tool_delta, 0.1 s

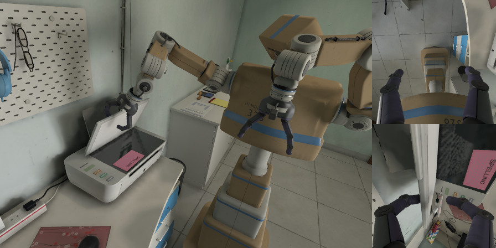R -253 452 753, -57 82 5, 75 54 -39, 45, tips 0 -31 130, 0 30 130. L 282 331 529, 0 100 0, -89 0 46, 126, tips 0 75 146, 0 -74 147. Camera 1519, 6 49 87, 99 -12 0

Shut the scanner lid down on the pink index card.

R525546499499501500501t500500500i500500500 L500500500
